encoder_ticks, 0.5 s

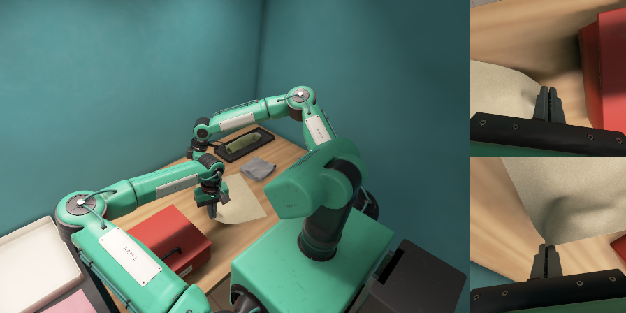R joints 117 27 -126 88 123 -57 165, 663 -119 88, 7 23 -97, -87 49 6, 2. L joints 104 14 -97 109 -76 83 71, 441 -35 85, -6 3 -100, 37 93 0, 2. Torso joints 543. Base. Camera -63 374 841, 56 -56 -61, -69 -72 3
3383,2359,615,3053,3448,1396,3930,2,3227,2207,940,3292,1189,2994,2861,2,543,0,0,2048

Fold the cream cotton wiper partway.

3425,2450,623,3093,3465,1358,3913,3,3260,2135,983,3254,1235,3017,2900,3,544,0,0,2048
